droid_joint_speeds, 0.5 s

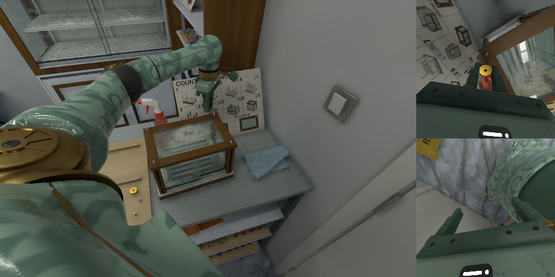R joints -38 9 -10 75 10 -39 5, -9 -254 641, 1 0 -100, -32 95 -1, 110. L joints 72 53 -65 62 112 -113 154, 522 473 1091, -1 0 -100, -93 -36 0, 26. Torso joints 477. Base. Camera 87 57 1517, 51 49 -71, 69 -72 0

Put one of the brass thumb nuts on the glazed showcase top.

[0.00, 0.00, 0.00, 0.00, 0.00, 0.00, 0.00, 0.00, 0.00, -0.04, -0.01, -0.01, -0.02, 0.01, 0.03, 0.85, 0.000, 0.000, 0.000, 0.000]
